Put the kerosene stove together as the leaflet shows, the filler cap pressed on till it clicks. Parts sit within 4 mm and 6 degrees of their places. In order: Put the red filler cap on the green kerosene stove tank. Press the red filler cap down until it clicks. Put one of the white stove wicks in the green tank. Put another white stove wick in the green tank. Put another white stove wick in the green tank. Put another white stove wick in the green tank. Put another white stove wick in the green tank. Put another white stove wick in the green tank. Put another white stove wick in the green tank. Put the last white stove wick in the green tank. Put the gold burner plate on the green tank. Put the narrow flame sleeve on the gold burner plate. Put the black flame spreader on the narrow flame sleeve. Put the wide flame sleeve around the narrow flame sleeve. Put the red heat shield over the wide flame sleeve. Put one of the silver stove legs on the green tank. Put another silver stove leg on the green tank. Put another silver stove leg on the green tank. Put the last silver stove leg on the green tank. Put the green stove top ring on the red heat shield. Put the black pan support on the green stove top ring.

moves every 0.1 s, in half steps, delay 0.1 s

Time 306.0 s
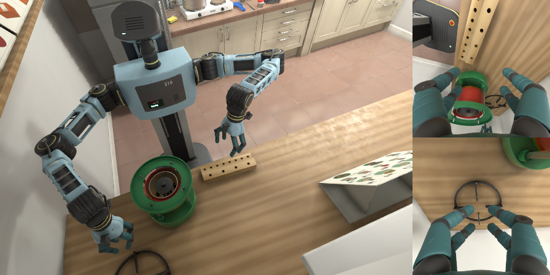C551 R414685289507598483595499532022t519481631i519519631m481519631r481481631e360639356 L505667374481597486561501421070t519543631i519457631m481457631r481543631e555626446

R492626465503496503500
R493616472501498502500
R494604479
R496582485500498500500
R495562491
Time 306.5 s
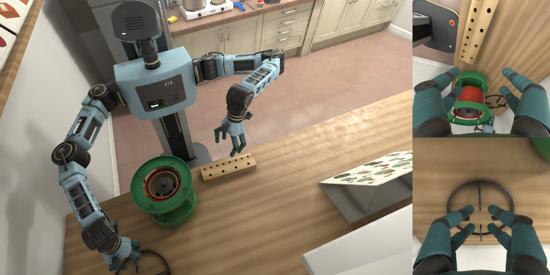C551 R413706283506599486594500535022t519481631i519519631m481519631r481481631e367646355 L505667374481597486561501421070t519543631i519457631m481457631r481543631e555626447

R496538495
hold
hold
hold
R500500503
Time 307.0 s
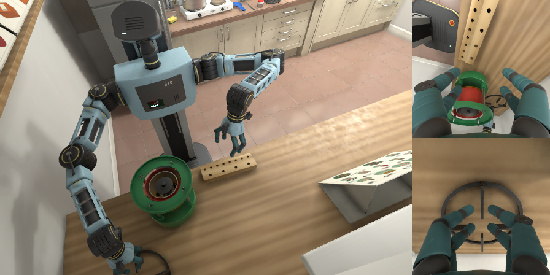C551 R412715282506599486594500535022t519481631i519519631m481519631r481481631e370649355 L505667374481597486561501421070t519543631i519457631m481457631r481543631e555626447

hold
R501510504
R502526506498500501500
R502542506
R501546504
R500538503t500505500i500495500m500494500r500505500
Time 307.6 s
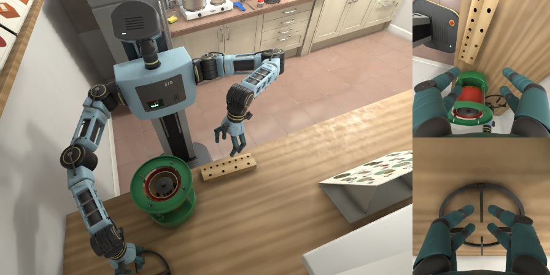C551 R412718282505599485594500535022t519481631i519519631m481519631r481481631e371651355 L505667374481597486561501421070t519543631i519457631m481457631r481543631e555626446

R500526503
Rt500505500i500495500m500494500
Rt500505500i500495500m500494500r500505500
Rt500505500i500495500m500494500r500505500
Rt500505500i500495500m500494500r500505500
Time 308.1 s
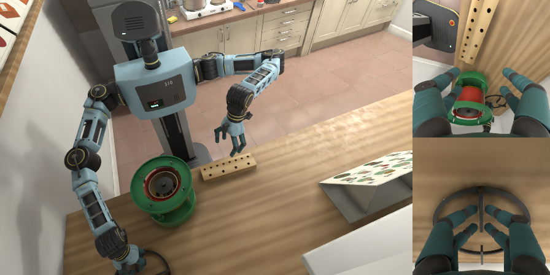C551 R413724282505599485594500535010t519487631i519513631m481512631r481486631e373653356 L505667374481597486561501421070t519543631i519457631m481457631r481543631e555626446

Rt500505500i500495500m500497500r500505500
Rt499500500i500495500m500500499r500505500
Rt500505498i500493497m500490496r500507497
Rt500514493i500480489m500477488r500519490
R500496503t500522487i500470479m500467479r500530480
R498480504t500522486i500469478m500467477r500531478
R498460504500498500500t500522487
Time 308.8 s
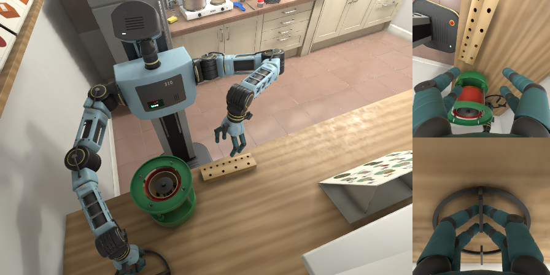C551 R413724282505599485594500535000t519492631i519508631m481508631r481492631e373653356 L505667374481597486561501421070t519543631i519457631m481457631r481543631e555626446

R498434504500490500500t500521488
R498412504499480498500
R499388506499468498500
R497370505499458498500
R497360505500450500500
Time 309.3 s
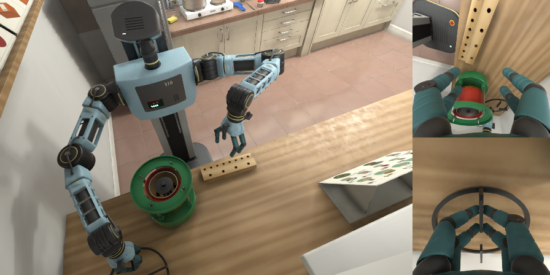C551 R412712282507599486590500543000t519492630i519508630m481508631r481492631e368648355 L505667374481597486561501421070t519543631i519457631m481457631r481543631e555626447

R498356507500446500500
R502354512500442500500
R502356519500438500500
R507364531500436500500
R512376544499434498500
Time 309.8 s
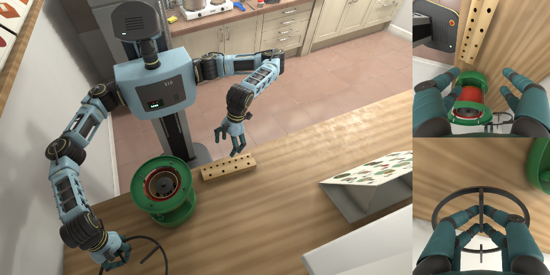C551 R412685284511599489569500572000t519492630i519508630m481508631r481492631e366638355 L505667374481597486561501421070t519543631i519457631m481457631r481543631e555626447

R521394561499434498500
R527412575499436498500
R533434592500436500500
R540452607500438500500e469488509
R545470620500438500500e469494509
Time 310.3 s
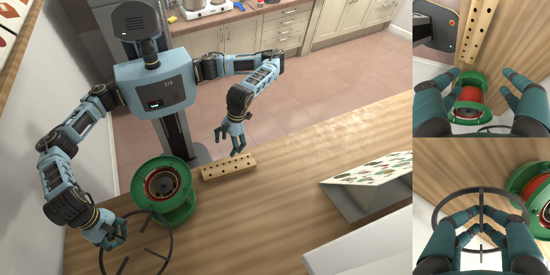C551 R417665295514599494532501595000t519492630i519508630m481508631r481492631e362631356 L505667374481597486561501421070t519543631i519457631m481457631r481543631e555626447

R546484630502436499500e469498509
R541496634502434499500
R536504633502434499500
R525512624502436499500
R515518611504440499500
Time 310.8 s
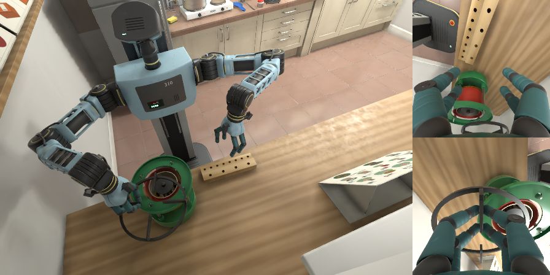C551 R425662319515599500490502599000t519492630i519508630m481508631r481492631e355631358 L505667374481597486561501421070t519543631i519457631m481457631r481543631e555626446

R505520589504448499500
R498518568504458499500
R497514541502474499500
R498506522502486499500
hold
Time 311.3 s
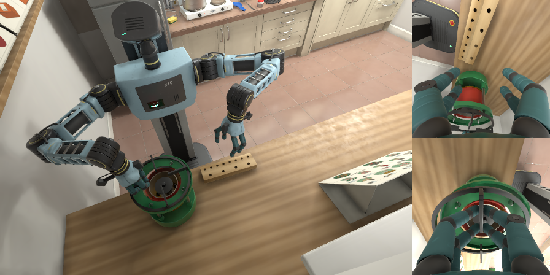C551 R427666336513599506458501591000t519492630i519508630m481508631r481492631e351633360 L505667374481597486561501421070t519543631i519457631m481457631r481543631e555626446

hold
hold
hold
R498508501506498495500
R497518500509496492500t500520489r500531478
R497522500
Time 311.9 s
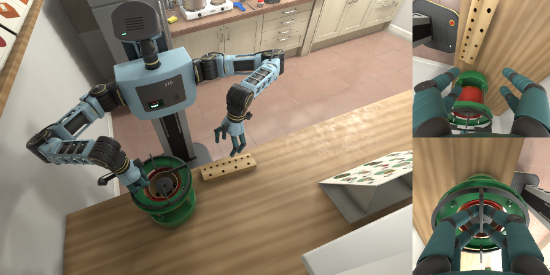C551 R427666337514599507455500589000t519492630i519508630m481508631r481492631e351634360 L505667374481597486561501421070t519543631i519457631m481457631r481543631e555626446

R497520500
R498516501
R500514503
R500514503500500497500
R500514503
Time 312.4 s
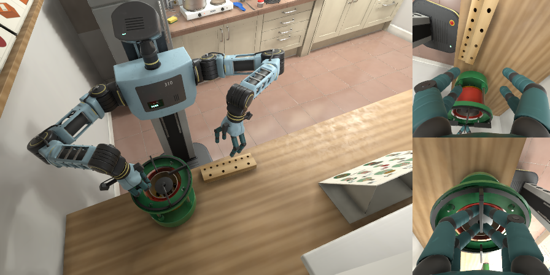C551 R427671337516598511454498589000t519492630i519508630m481508631r481492631e350636360 L505667374481597486561501421070t519543631i519457631m481457631r481543631e555626446

hold
hold
hold
hold
R498500501500500500500t500510495i500483491m500482490r500517490
Rt500501500i500501500m500501500r500500501
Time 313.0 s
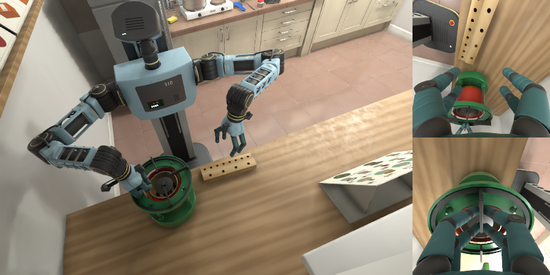C551 R427673337516598510454498589000t519492630i519508630m481508631r481492631e349637360 L505667374481597486561501421070t519543631i519457631m481457631r481543631e555626446

Rt500498500i500502500m500502500r500498500
Rt500496500i500504500m500504500r500496500
Rt500491500i500507500m500509499r500492499
Rt500491500i500508500r500492499
Rt500495500i500505500m500505500r500495500
hold
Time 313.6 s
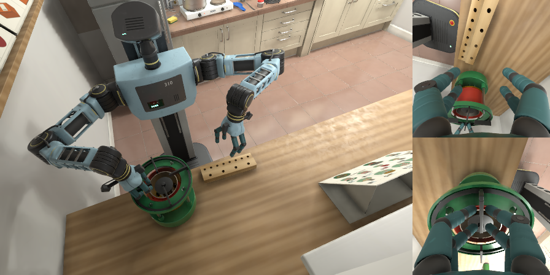C551 R427673337516598511454498589016t519483631i519516631m481516631r481484631e349637360 L505667374481597486561501421070t519543631i519457631m481457631r481543631e555626446

R500488503
R500470503
R500450503t500500501
R498438504
R493436511
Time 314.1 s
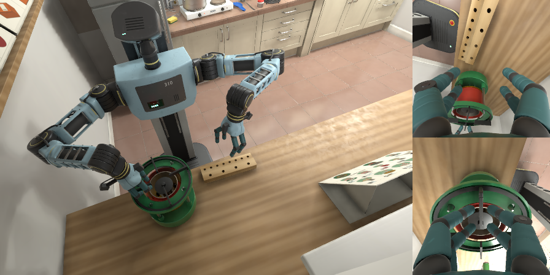C551 R427670337516598511454498589020t519482631i519518631m481518631r481482631e350636360 L505667374481597486561501421070t519543631i519457631m481457631r481543631e555626446

R486442521
R477450539
R467456560
R458460575
R454462583
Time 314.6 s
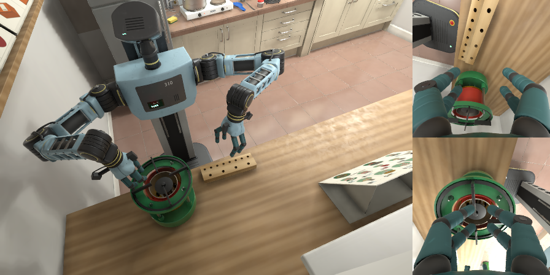C551 R424659341517598510454499589020t519482631i519518631m481518631r481482631e348632361 L505667374481597486561501421070t519543631i519457631m481457631r481543631e555626446

R458466578
R465472564
R474480544
R484490525
hold
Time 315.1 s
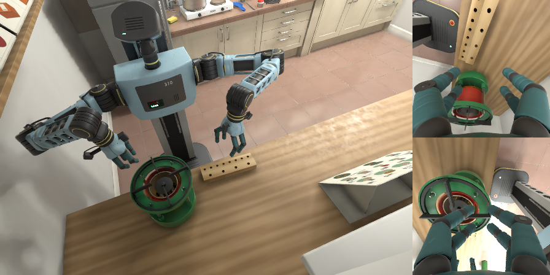C551 R416652355517598510454499589020t519482631i519518631m481518631r481482631e340630366 L505667374481597486561501421070t519543631i519457631m481457631r481543631e555626446

hold
hold
hold
hold
hold
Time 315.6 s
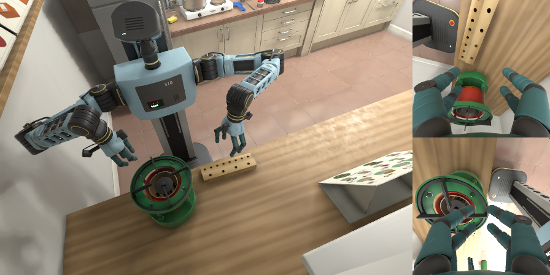C551 R415652356516598511454498589020t519482631i519518631m481518631r481482631e339630367 L505667374481597486561501421070t519543631i519457631m481457631r481543631e555626446

hold
hold
hold
hold
hold
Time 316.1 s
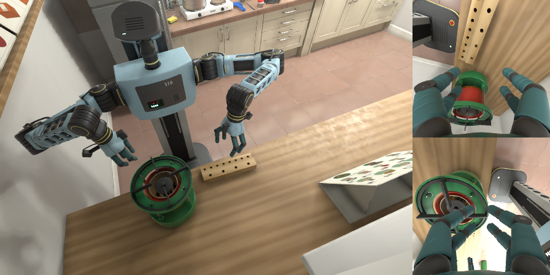C551 R415652356516598511454498589020t519482631i519518631m481518631r481482631e339630367 L505667374481597486561501421070t519543631i519457631m481457631r481543631e555626446

done
